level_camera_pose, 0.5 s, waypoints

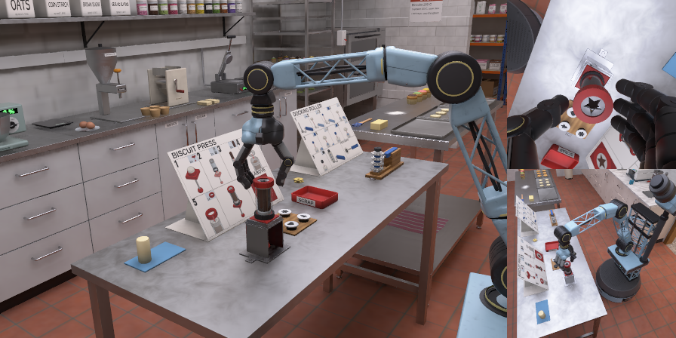R 16 434 1274, -1 100 0, -98 0 17, 64, tips 0 -45 176, 30 42 178, 0 43 178, -30 42 178. Base. Camera 661, -1 30 95, 100 3 0
R504608568499600500402500517064t500500500i500500500m500500500r500500500 B500500500

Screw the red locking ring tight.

R504608568499600500421499439064i500499500
